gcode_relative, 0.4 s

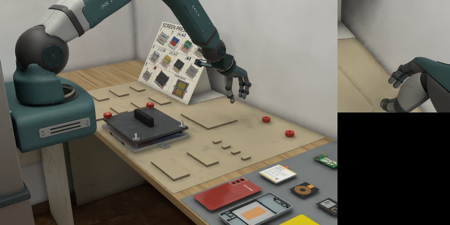R 735 114 88, 11 2 -99, 98 14 11, 35, tips 15 22 124, 24 72 125, 6 72 125. Base. Camera -175 -924 568, 48 80 -36, 85 -53 -3

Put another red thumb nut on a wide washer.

G91 G1 X49.7 Y-57.1 Z-11.7 A0.0 B-0.3 C-5.0 S34.9
